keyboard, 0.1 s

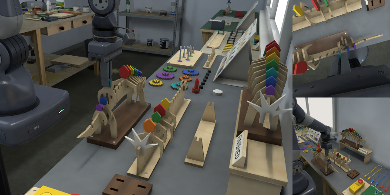R -104 297 751, 0 100 0, -35 0 -94, 5. Base. Camera 491, 2 42 91, 100 -4 0

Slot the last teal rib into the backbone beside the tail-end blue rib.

> f4 x5
